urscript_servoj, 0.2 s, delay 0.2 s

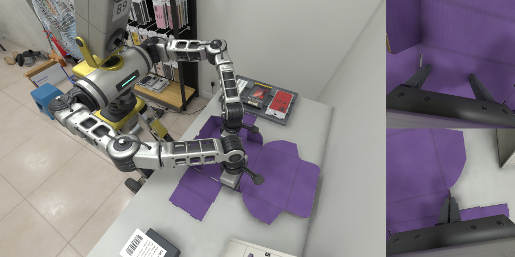R joints 91 7 -94 46 -94 78 -141, 628 -75 60, 21 0 -98, 1 -100 0, 2. L joints 97 20 -110 75 -81 73 -126, 528 95 15, 5 0 -100, 1 -100 0, 92. Torso joints 317. Base. Camera 655 -351 702, -36 51 -78, 84 54 -4
servoj([1.5847, 0.1213, -1.6441, 0.7970, -1.6452, 1.3658, -2.4632]) # right
rq_move(251) # right
servoj([1.6866, 0.3443, -1.9279, 1.3123, -1.4179, 1.2661, -2.2031]) # left
rq_move(43) # left
set_torso([0.317])
set_base([0.000, 0.000, 0.0000])

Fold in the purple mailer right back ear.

servoj([1.6524, 0.3159, -1.6980, 1.2611, -1.6849, 1.3344, -2.1852]) # right
rq_move(248) # right
servoj([1.6619, 0.3401, -1.9401, 1.3022, -1.4324, 1.2389, -2.2051]) # left
rq_move(42) # left
set_torso([0.315])
set_base([0.000, 0.000, -0.0002])
